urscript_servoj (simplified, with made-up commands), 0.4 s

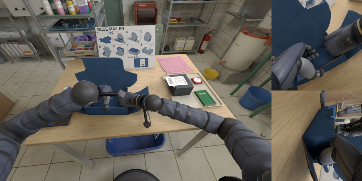R joints 42 32 -67 113 26 -43 -25, 521 19 20, 71 8 -70, -1 99 11, 0, tips 16 38 125, 21 51 125, 5 51 125, -13 50 121, -28 50 110. L joints 53 35 -58 131 34 -102 65, 455 98 95, 1 0 -100, -100 9 -1, 44, tips 17 -19 125, 21 -78 126, 4 -78 125, -12 -79 122, -28 -81 109. Torso joints 674. Base. Camera 127 -7 535, 67 -5 -74, -8 -100 0
right: servoj([0.7410, 0.5580, -1.1619, 1.9723, 0.4595, -0.7516, -0.4402])
right: rq_move(255)
right: set_thumb([0.016, 0.038, 0.125])
right: set_index([0.021, 0.051, 0.125])
right: set_middle([0.005, 0.051, 0.125])
right: set_ring([-0.013, 0.050, 0.121])
right: set_little([-0.028, 0.050, 0.110])
left: servoj([0.9216, 0.6196, -1.0094, 2.2878, 0.5945, -1.7883, 1.1405])
left: rq_move(137)
left: set_thumb([0.017, -0.019, 0.125])
left: set_index([0.021, -0.078, 0.126])
left: set_middle([0.004, -0.078, 0.125])
left: set_ring([-0.012, -0.079, 0.122])
left: set_little([-0.028, -0.081, 0.109])
set_torso([0.674])
set_base([0.000, 0.000, 0.0000])

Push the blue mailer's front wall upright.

right: servoj([0.7078, 0.5577, -1.1638, 1.9614, 0.3992, -0.7206, -0.4430])
right: rq_move(254)
right: set_thumb([0.017, 0.055, 0.118])
right: set_index([0.020, 0.041, 0.121])
right: set_middle([0.005, 0.048, 0.124])
right: set_ring([-0.012, 0.048, 0.120])
right: set_little([-0.027, 0.048, 0.109])
left: servoj([0.9360, 0.9160, -0.8706, 2.3423, 0.8985, -1.4448, 0.6115])
left: rq_move(129)
left: set_thumb([0.016, -0.016, 0.125])
left: set_middle([0.004, -0.079, 0.125])
